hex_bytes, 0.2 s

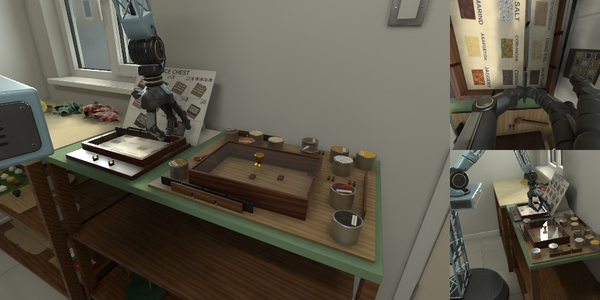R -209 307 843, 8 99 10, 47 -13 87, 0, tips 0 -12 174, 30 96 176, 0 9 177, -30 96 176. Base. Camera 381, 0 40 92, 100 0 0

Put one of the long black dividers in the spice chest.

7F67F98237F6813806FFF800800800800800800800800800800800800800800800
